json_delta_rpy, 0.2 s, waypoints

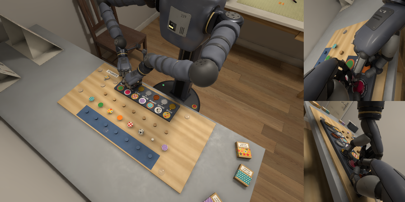R 398 -111 827, 21 29 -93, 55 75 36, 0, tips 33 78 94, 29 112 120, 5 41 64, -10 37 58, -22 37 55. L 425 -49 844, 1 0 -100, -79 61 -1, 19, tips 17 -23 106, 17 -71 108, 6 -43 74, -10 -40 66, -21 -39 59. Base. Camera 785 420 1582, -41 -36 -84, -67 74 1

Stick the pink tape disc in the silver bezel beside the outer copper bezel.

{"right": {"position": {"x": 0.5, "y": -1.1, "z": -5.4}, "rotation": {"roll": -1.2, "pitch": 0.6, "yaw": -0.3}, "thumb": {"thumb_x": -0.1, "thumb_y": -0.1, "thumb_z": 0.0}, "index": {"index_x": -1.0, "index_y": -9.0, "index_z": 4.0}, "middle": {"middle_x": 0.0, "middle_y": -0.1, "middle_z": 0.7}, "ring": {"ring_x": 0.1, "ring_y": 0.0, "ring_z": 0.6}, "little": {"little_x": 0.7, "little_y": -0.5, "little_z": 0.6}}, "left": {"position": {"x": -0.2, "y": 0.1, "z": 0.8}, "rotation": {"roll": 0.0, "pitch": 0.1, "yaw": 0.0}, "grip": 0.19, "thumb": {"thumb_x": 0.6, "thumb_y": -1.2, "thumb_z": -0.9}, "index": {"index_x": 0.0, "index_y": -0.1, "index_z": 0.0}, "middle": {"middle_x": 0.0, "middle_y": 0.0, "middle_z": 0.1}, "ring": {"ring_x": 0.0, "ring_y": 0.0, "ring_z": -0.4}, "little": {"little_x": 0.4, "little_y": -0.1, "little_z": -0.5}}}
